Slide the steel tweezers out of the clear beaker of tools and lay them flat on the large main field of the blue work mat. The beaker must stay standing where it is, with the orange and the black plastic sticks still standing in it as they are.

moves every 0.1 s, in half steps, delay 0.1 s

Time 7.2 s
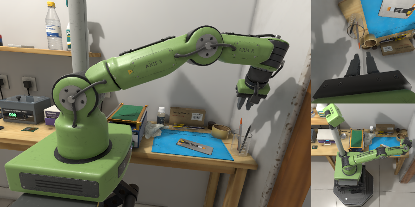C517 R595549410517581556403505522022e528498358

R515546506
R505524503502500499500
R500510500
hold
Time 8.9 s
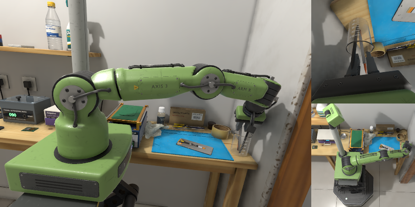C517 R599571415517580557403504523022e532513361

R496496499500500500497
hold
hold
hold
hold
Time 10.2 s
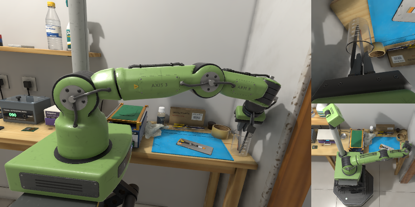C517 R599570415517581557403505523009e532513362

R499498498
hold
hold
R496484499
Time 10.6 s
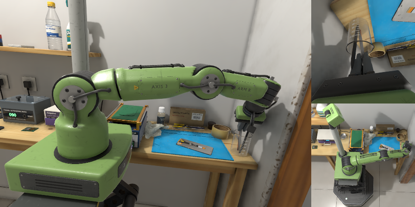C517 R599570415517581557403504523009e532513361

R498470501
R497456503
R497448505
R496430507
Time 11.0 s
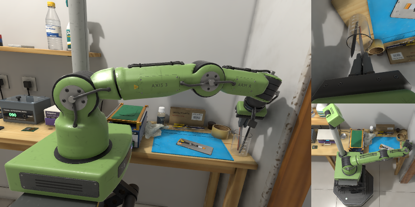C517 R599563416517581557403504523009e531510361

R494418509
R491416510
R491422510
R492436508
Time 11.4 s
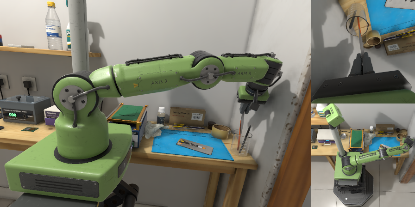C517 R598547418517581557403504523009e530505362

R493454504
R494474500
hold
hold
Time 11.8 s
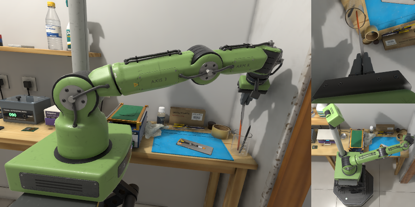C517 R597541419517581557403504523009e529503363

hold
R477498508497496497500
R454498517493490494500e483452510
R444498518486482490500e475444524
R445502512481476487500e474450535
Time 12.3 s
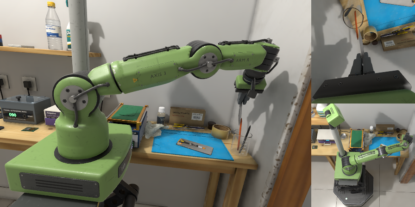C517 R592541421517582555402508519009e526494365

R449506512479472484500e469454546
R452506510477470484500
R454510511477472486500
R454512511477472486500
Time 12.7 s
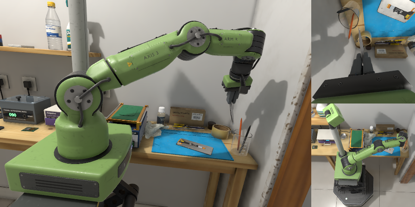C517 R584543424517587546402519500009e521487373

R456514511477472486500
R458516510477472484500
R458520510475472483500
R461520508475472483500
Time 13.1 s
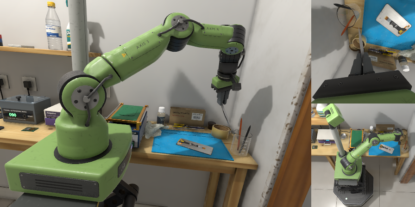C517 R574547426519592535408529474009e508480389

R463522509475472483500
R465524507477472484500
R464528509477472484500
R467528508477472486500
